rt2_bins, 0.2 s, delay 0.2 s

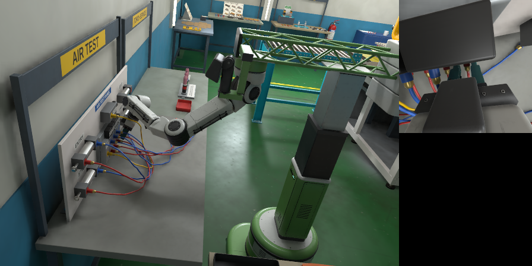R 914 -89 91, 42 0 -91, 0 -100 1, 26. Base. Camera 546 1331 953, -2 -87 -49, -99 -4 12

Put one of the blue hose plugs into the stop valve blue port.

0 116 125 144 128 124 126 184 128 128 128
